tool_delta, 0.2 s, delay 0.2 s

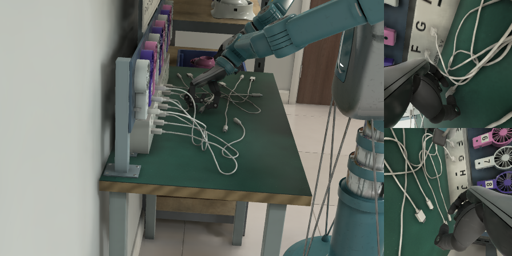R 146 528 1831, -22 86 47, -90 0 -43, 15, tips 17 26 106, 18 68 107, 7 43 74. L 67 599 1562, 0 88 -47, 100 -1 -2, 11, tips 17 -28 106, 18 -66 108, 6 -44 74. Base. Camera 605, 2 39 92, 100 -6 0

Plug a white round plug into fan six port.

R500500500500500500501t500500500i501499500m500500500 L504498508508500514500t500500500i500500500m500500499
